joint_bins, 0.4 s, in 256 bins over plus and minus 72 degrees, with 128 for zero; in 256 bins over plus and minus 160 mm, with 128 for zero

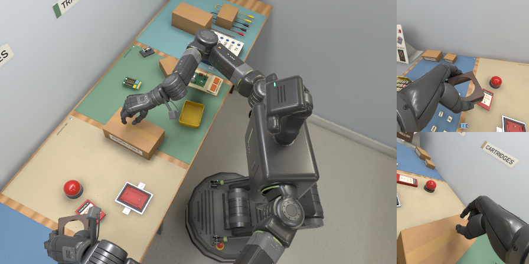R joints 97 52 -80 122 45 -66 65, 541 -132 134, 35 12 -93, 91 21 37, 9, tips 15 29 124, 16 63 125, 6 43 74, -10 40 66, -22 39 59. L joints 104 53 -75 80 88 -65 48, 639 273 201, 8 -49 -87, -98 -18 0, 72, tips 16 -5 124, 21 -92 126, 4 -92 125, -13 -93 122, -27 -91 109. Torso joints 213. Base. Camera 401 429 1041, -11 -50 -86, -99 1 12

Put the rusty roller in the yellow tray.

130 162 131 144 153 144 85 31 128 128 128 128 128 128 128 128 128 128 128 128 128 128 128 128 128 128 128 128 128 128 152 127 128 128 128 129 128 128 128 128 128 128 128 128 128 128 128 128 128 128
